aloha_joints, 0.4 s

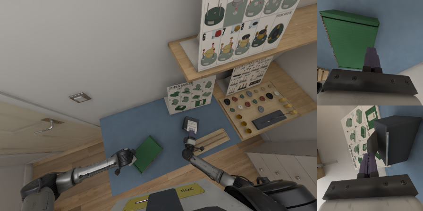R joints -21 23 -40 84 -89 -69 36, 266 -287 121, 86 -48 -18, -16 8 -98, 0. L joints 21 47 -88 119 23 -74 26, 195 185 157, 0 0 -100, 83 56 0, 0. Torso joints 751. Base. Head -12 69. Camera 215 -11 974, 35 -7 -93, -20 -98 0
[0.365, 0.813, -1.542, 2.074, 0.403, -1.293, 0.462, 0.00, -0.366, 0.410, -0.690, 1.463, -1.550, -1.204, 0.623, 0.00, 0.751, 0.000, 0.000, 0.000, -0.201, 1.200]

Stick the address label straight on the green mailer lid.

[0.365, 0.814, -1.542, 2.075, 0.402, -1.293, 0.462, 0.00, -0.423, 0.445, -0.756, 1.635, -1.605, -1.169, 0.515, 0.00, 0.751, 0.000, 0.000, 0.000, -0.202, 1.200]
